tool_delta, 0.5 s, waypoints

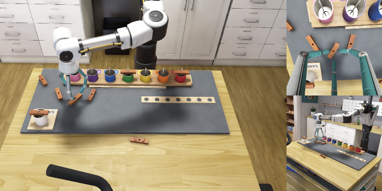R -284 892 856, 0 100 1, 85 1 -53, 42, tips 0 -27 200, 24 14 200, -24 14 199. Base. Camera 1818, 2 72 69, 100 -3 0

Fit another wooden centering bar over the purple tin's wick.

R500501534499500500501t500501500i499500500m500500500 B500500500
